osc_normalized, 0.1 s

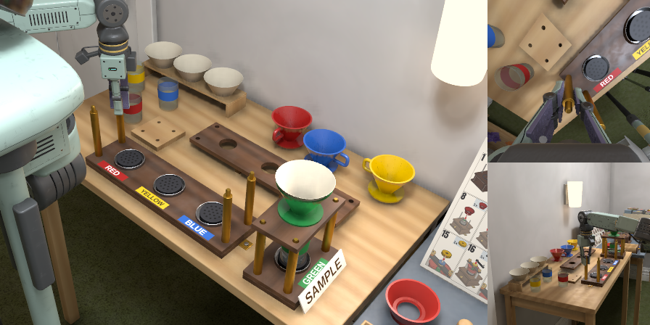R 542 180 133, 0 0 -100, -73 -69 0, 16. Base. Camera -180 -765 906, 62 48 -62, 65 -76 6

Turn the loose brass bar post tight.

[0.000, -0.002, 0.005, -0.002, 0.005, -0.318, 1.00, 0.000, 0.000, 0.000]
